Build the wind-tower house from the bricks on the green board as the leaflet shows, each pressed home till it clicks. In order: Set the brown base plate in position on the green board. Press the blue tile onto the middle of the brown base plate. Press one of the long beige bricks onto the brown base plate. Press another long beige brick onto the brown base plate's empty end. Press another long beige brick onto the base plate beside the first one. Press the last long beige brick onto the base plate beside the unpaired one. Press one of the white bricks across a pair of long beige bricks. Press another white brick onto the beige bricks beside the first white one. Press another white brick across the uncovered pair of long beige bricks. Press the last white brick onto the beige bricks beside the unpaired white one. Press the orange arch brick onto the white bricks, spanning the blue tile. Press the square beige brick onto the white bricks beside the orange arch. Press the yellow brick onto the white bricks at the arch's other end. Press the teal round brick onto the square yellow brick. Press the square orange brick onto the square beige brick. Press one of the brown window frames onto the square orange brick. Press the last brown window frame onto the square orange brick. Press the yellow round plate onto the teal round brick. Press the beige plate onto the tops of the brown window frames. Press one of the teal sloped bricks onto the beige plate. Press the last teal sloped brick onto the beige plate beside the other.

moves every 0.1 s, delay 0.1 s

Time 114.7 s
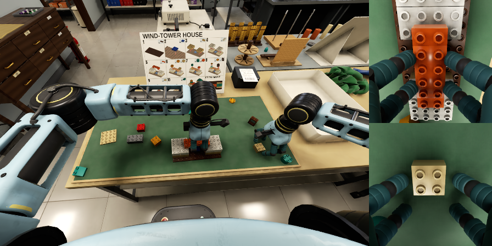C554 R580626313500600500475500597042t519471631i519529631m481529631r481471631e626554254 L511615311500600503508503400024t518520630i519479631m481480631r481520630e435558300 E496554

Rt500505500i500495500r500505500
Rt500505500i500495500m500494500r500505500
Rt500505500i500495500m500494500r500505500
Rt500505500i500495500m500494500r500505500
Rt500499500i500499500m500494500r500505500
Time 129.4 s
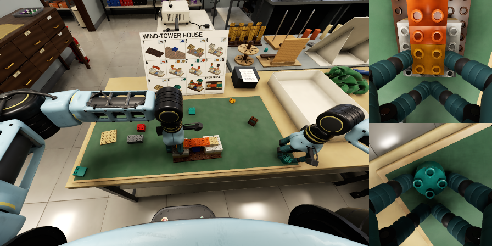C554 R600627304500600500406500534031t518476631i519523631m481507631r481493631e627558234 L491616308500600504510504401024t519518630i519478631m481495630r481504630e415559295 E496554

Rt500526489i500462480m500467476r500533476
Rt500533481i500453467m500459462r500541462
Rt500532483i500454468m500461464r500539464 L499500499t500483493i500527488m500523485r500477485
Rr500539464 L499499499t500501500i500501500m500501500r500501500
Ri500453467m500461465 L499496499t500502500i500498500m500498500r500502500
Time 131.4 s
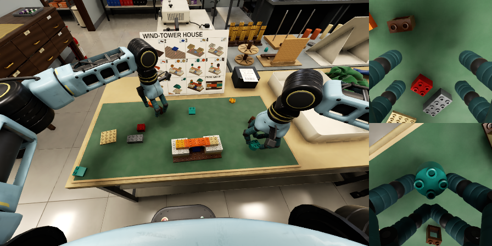C554 R559605308499600501411499545024t518480629i519521631m481505629r481496630e624549262 L468607349499600499571500430056t519536631i519464631m481464631r481536631e414554295 E496554

R425489505501506502500e455474566 L469519550501475500500
R425490505501507502500t500530485e450476561 L474522542502479500500
R424492505501507502500 L480523529502485500500
R424495504500507502500 L488522517502491500500
R424498504500506502500 L494517508
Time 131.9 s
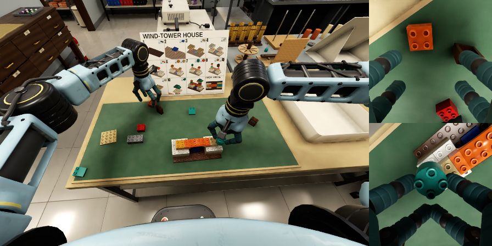C554 R530601310499600501415499553024t518480629i519521631m481505629r481496630e606538288 L458616367500600499589499454056t519536631i519464631m481464631r481536631e424556298 E496554

R425502504501506503500e434493538
R431508504501506503500
R442515504501505502500
R457519502501504502500
R474520501
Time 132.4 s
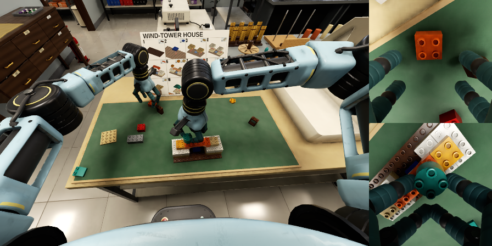C554 R504603312498600501420498560024t518480629i519521631m481505629r481496630e582535303 L457619368500600500590500456056t519536631i519464631m481464631r481536631e426558298 E496554

R487517500
hold
hold
hold
Ri500453466
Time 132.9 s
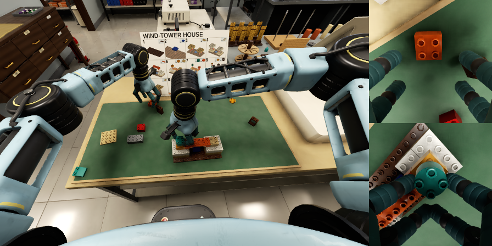C554 R499608312497600502421496561024t518480629i519521631m481505629r481496630e575538305 L457619368500600500590500456056t519536631i519464631m481464631r481536631e426558298 E496554

R500500499
hold
hold
hold
R501500499 L501499498
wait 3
R501501499500499500500 L499508499500497500500t500495500i500505500m500505500r500495500
R501503499500498500500 L498516499500495500500
R500504498 L498520499t500495500i500505500m500505500r500495500
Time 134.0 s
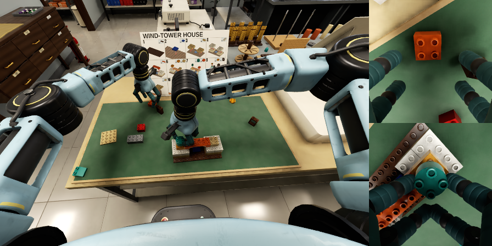C554 R499609313497600502421496561024t518480629i519521631m481505629r481496630e575538305 L457619368500600500590500456055t519535631i519464631m481465631r481535631e426559298 E496554

R500503498 L499519499t500495500i500505500m500505500r500495500
R499502498 L499513498t500495500i500505500m500505500r500495500
R499501499 L500508498t500495500i500505500m500505500r500495500
R500501500 L500504498t500495500i500505500m500505500r500494500
R501501501 Lt500495500i500505500m500505500r500494500
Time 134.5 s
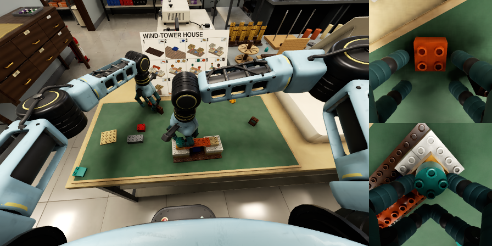C554 R499610312497600502420496560024t518480629i519521631m481505629r481496630e575539305 L456626368500600500592500460039t519527631i519472631m481472631r481528631e427562298 E496554

R502501500 Lt500495500i500505500m500505500r500494500
R502501499 Lt500495500i500505500m500505500r500494500
R501503499 Lt500495500i500505500m500505500r500494500
R501505499t500529486 Lt500501500i500500499m500505500r500494500
R500508499 Lm500505500r500494500
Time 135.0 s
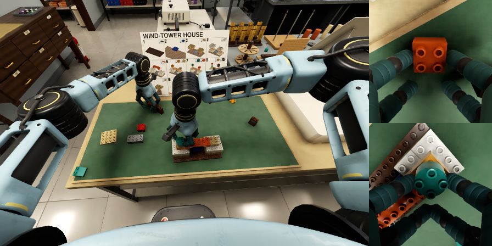C554 R499610313497600502420496560024t518480629i519521631m481505629r481496630e576539306 L456627368500600500592500460029t519521631i519476632m481479631r481520631e428562298 E496554

R501509499 Lm500505500r500494500
R501509499 Lm500505500r500494500
R501506499 Li500499501m500505500r500494500
R501503499 Lm500505500r500494500
R501500499 Lm500505500r500494500
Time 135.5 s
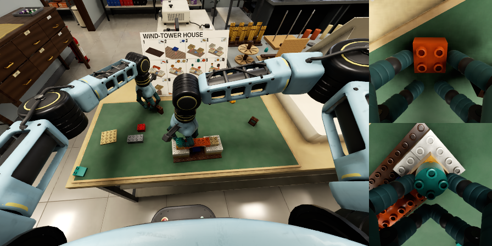C554 R499611313496600502420496560024t518480629i519521631m481505629r481496630e575540306 L456627369500600500592500460031t519523631i519476631m481486631r481511631e428562298 E496554

Lm500505500r500495500
R501500499 Lm500505500
Lm500505500
Lt500494498i500511497m500509496r500490495
Lt500481492i500530487m500526483r500472482
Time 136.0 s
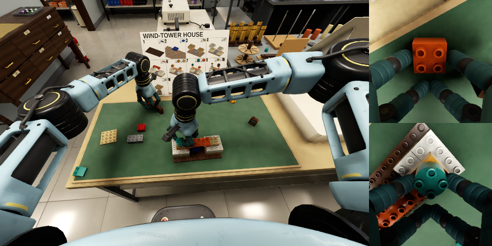C554 R499611313497600502420496560024t518480629i519521631m481505629r481496630e575540306 L456627368500600500592500460032t519523631i519475632m481492632r481506632e428562298 E496554

Ri500453465 Lt500499500i500503500m500503499r500496499
Rt500523491i500461477m500468476r500532475 Lt500487496i500521493m500521489r500479488
R501500499t500508498i500485495m500488494r500512494 Lt500476489i500537480m500535474r500465472
R501498499t500499500i500501500m500501500r500499500 Lt500468482i500546468m500543460r500457459
R501493499t500497500i500503500m500503500r500497500 Lt500469483m500542461
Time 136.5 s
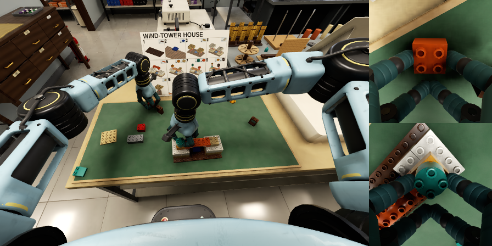C554 R499611313497600502420496560026t518480630i519521631m481505630r481495630e575540306 L456627368500600500592500460025t519520630i519478631m481494631r481504631e428562298 E496554

R502487499t500495500i500504500m500505500r500495500e501492498 Li500546468r500458460
R507481502t500482500i500516499m500526500r500474500e507489496 L500494499
R516477505500501500500t500481501i500519499m500527501r500473501 L500488498
R531478511500502500500t500489501i500512500 L500479498
R545481517500503499500t500500501i500502500m500512500r500488500 L502472497
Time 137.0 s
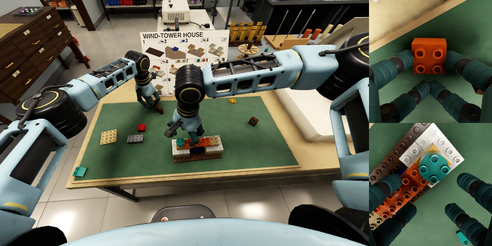C554 R502605314497600502420496560060t518462631i519537631m481528631r481472631e578537304 L456625368500600500591500460024t519519629i519478631m481495630r481504631e427562298 E496554

R556487522500503499500 L508468492500503500500
R562491524499504499500 L516467485500507500500
R566496525499504499500t500501500e546505473 L527469475500512500500e490485498
R567499525499504498500e541506473 L537470467500517500500
R568502525500504498500e539507471 L545474460500520500500
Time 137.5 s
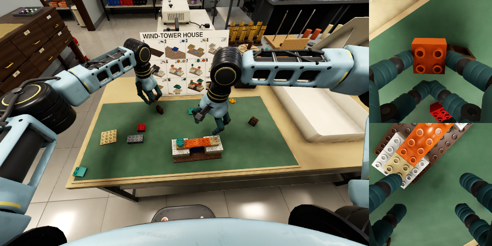C554 R524601323497600502423497564056t518464631i519537631m481535631r481465631e595537296 L462613364500600501588501452024t519519629i519478631m481495630r481504631e423557297 E496554

R567505526500504498500e535510472 L549477456500522500500
R568507526500504498500e529510474 L552481453500523500500
R567509526499504498500 L553484452500524500500
R567512526500504498500 L553486452500525500500
R566514526500504498500 L553488452500525500500
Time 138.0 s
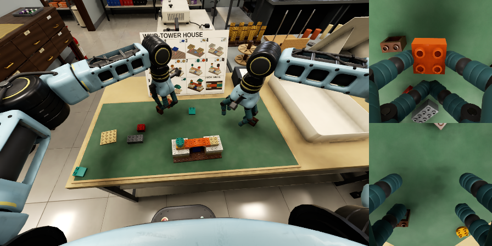C554 R551603334498600501426498568056t518464631i519537631m481536631r481465631e609541285 L482605347499600502569502428024t519519629i519478631m481495630r481504631e422552297 E496554

R566517525500504498500 L553490452499525500500
R563520524500504498500 L554492451499525500500
R556523521 L554495451500525500500
R546524517500503498500e503505496 L554497451500525500500t500471485i500546467e535498505
R532523511 L552501452500524500500e538499503
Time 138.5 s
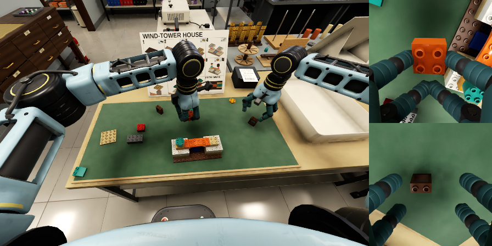C554 R575611344499600500430499571056t518464631i519537631m481536631r481465631e615546279 L503601329499600503541503409024t519519629i519478631m481495630r481504631e431552299 E496554

R520519507 L549505455500523500500e537500501
R510513503 L542511461500519499500
L533516469500515499500
L521518479500510499500
L511517488
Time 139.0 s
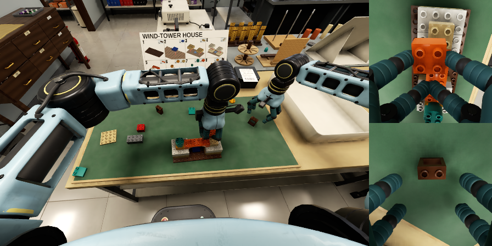C554 R582617347500600500431500572056t518464631i519537631m481536631r481465631e615547279 L521605313499600503515503401024t519519629i519478631m481495630r481504631e444552300 E496554

L504512494
hold
hold
R499499499
hold
hold
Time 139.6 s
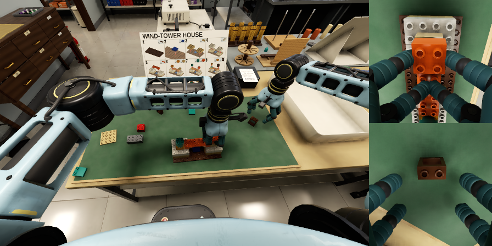C554 R582617347500600500431500572056t518464631i519537631m481536631r481465631e615547279 L523609311500600503512503401024t519519629i519478631m481495630r481504631e447554300 E496554

hold
hold
R498498499 L498500500
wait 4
R499506499t500505500i500495500m500495500r500505500 L499501499501501501500
R498512499500500501500 L499502499
R498516499t500505500i500495500m500495500r500505500 L499503499
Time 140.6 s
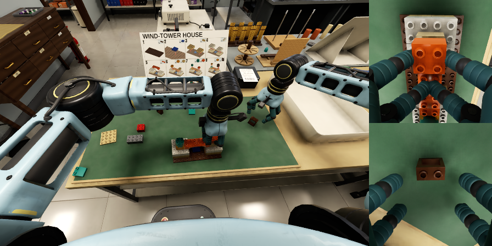C554 R581618347500600500431500572052t518466631i519535631m481534631r481466631e615547279 L523609312500600503511503401024t519519629i519478631m481495630r481504631e447554300 E496554

R498514499t500506500i500495500m500495500r500505500 L499503498501501500500
R499511499t500506500i500495500m500495500r500505500 L498502498
R499507499t500506500i500495500m500495500r500506500 L498501499
Rt500506500i500495500m500495500r500506500 L498501500
Rt500506500i500495500m500495500r500506500 L499501500
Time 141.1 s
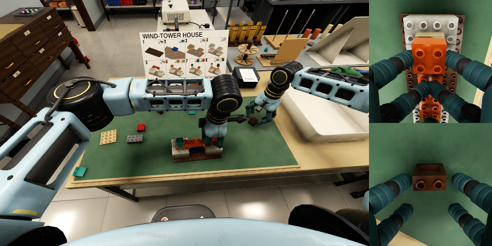C554 R581623347499600500431500572037t518475631i519528631m481527631r481473631e614549280 L522610312499600504510504401024t519519629i519478631m481495630r481504631e447555300 E496554

Rt500506500i500495500m500495500r500506500 L500501500
Rt500506500i500495500m500495500r500506500 L501501499
Rt500501500i500499500m500495500r500506500 L500503499
Rm500495500r500506500 L499505499
Rm500495500r500506500 L499508499
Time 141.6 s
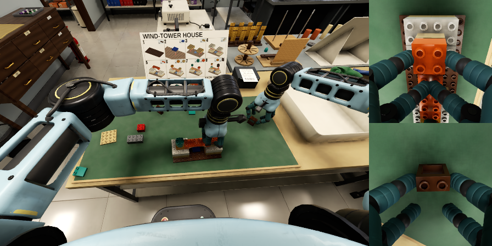C554 R581623347499600500431499572029t518480632i519525632m481520631r481482631e614549280 L523611312500600504510504401024t519519629i519479631m481495630r481504631e447555300 E496554

Ri500499500m500495500r500506500 L499510499
Rm500495500r500506500
Rm500495500r500506500
Rm500495500r500506500 L499504499
Rm500495500r500506500 L499501499
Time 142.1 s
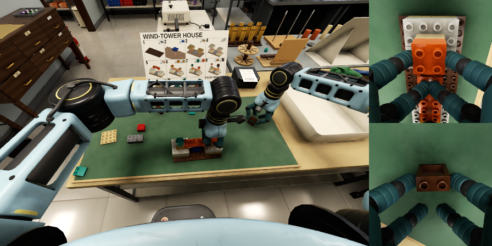C554 R581623347499600500431499572030t518479632i519526632m481513631r481490631e614549281 L523612312500600505510505401024t519519629i519478631m481494631r481503631e447556300 E496554

Rm500495500 L499500499
Rm500495500
Rm500495500
Rt500508497i500489497m500491496r500510495
Rt500521491i500470487m500474483r500528482
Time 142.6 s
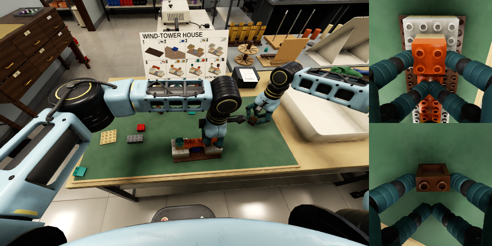C554 R581623347499600500431499572030t518480632i519525632m481508632r481494632e614549280 L523611312500600504510504401024t519519629i519479631m481494630r481503631e447555300 E496554

Rt500531483i500455473m500462467r500540465
Rt500532481i500452468m500459463r500542460
Rt500531482 L499502499
Rm500461464 L499504499
L499507499
Rt501530483 L499511499
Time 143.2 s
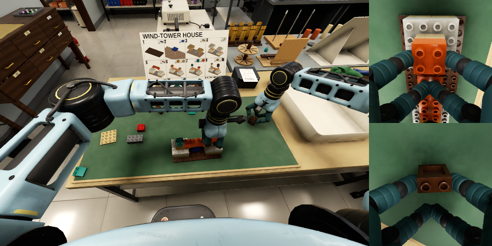C554 R581623347499600500431499572024t518483630i519524631m481505630r481496631e614549280 L523611312500600504510504401024t519519629i519479631m481494630r481503631e447556300 E496554

hold
L499511499
hold
L499510500
L499505500
